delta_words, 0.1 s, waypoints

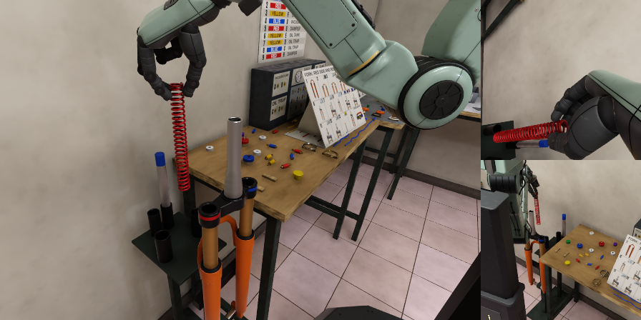R -115 113 475, -5 94 35, -99 -1 -11, 18, tips 20 35 148, 31 71 149, 8 73 150, -13 52 67. Base. Camera 622, 2 48 88, 100 -3 0

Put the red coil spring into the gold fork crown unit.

R right 29 up 25 near 30 tipaway 1 tipright 1 close 14t500517495i499494498m499489495r500500500
